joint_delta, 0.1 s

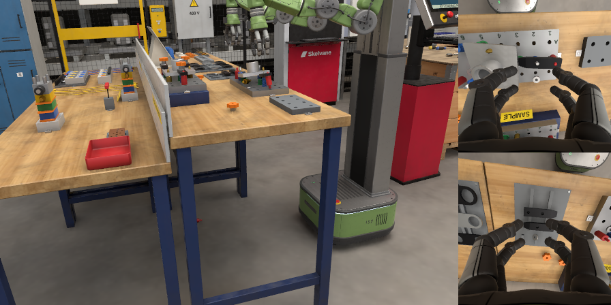R joints 26 15 77 26 105 165 -18, 529 -413 1061, 0 0 -100, -13 99 0, 36, tips 19 -26 146, 18 26 147, -18 26 147, -18 -26 146. L joints -17 16 84 10 62 -156 -13, 551 80 1052, -6 11 -99, 8 99 11, 57, tips 19 36 147, 18 -37 147, -18 -37 146, -18 37 146. Torso joints 735. Base. Camera 1121 1596 1225, -24 -90 -37, -96 27 -4

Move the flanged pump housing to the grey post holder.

R500506519474499500568499t500500500i500500499m500500500r500500500 L437580410494481520536501t500500500i500500500m500500500r500500500 B500500500
